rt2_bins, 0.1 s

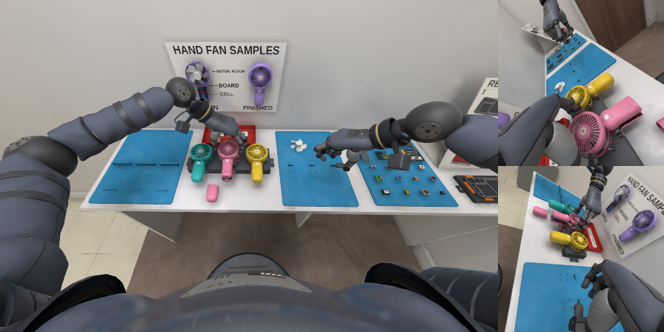R 401 -251 124, 0 0 -100, 61 79 0, 15, tips 17 26 107, 17 68 108, 7 43 74, -10 40 66, -21 39 60. L 507 55 84, -1 1 -100, 4 100 1, 67, tips 14 -5 125, 24 -87 125, 7 -87 125, -10 -43 56, -22 -42 51. Base. Head -2 55. Camera 122 -3 522, 57 -2 -82, -4 -100 0

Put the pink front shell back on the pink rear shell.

0 128 128 128 128 128 128 215 128 128 128 128 128 128 128 128 128 128 128 128 128 128 128 128 128 125 128 128 128 113 128 128 128 128 128 128 128 128 128 128 128 128 128 128 128 128 128 128 128 128
